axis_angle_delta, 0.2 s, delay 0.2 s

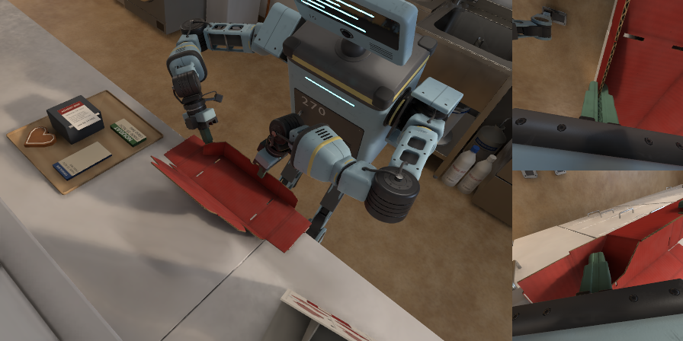R 382 -236 32, 4 57 -82, -2 82 57, 0. L 359 -34 54, 4 -18 -98, 100 0 4, 3. Base. Camera 991 341 890, -56 -35 -75, -65 75 13

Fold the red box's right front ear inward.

right position: 1.5 5.7 0.0; rotation: 0.04 -0.80 -0.60 0.2
left position: -0.1 0.0 0.0; rotation: 0.08 0.39 -0.92 0.6; gripper: 0.0
base: 0.0 0.0 0.0
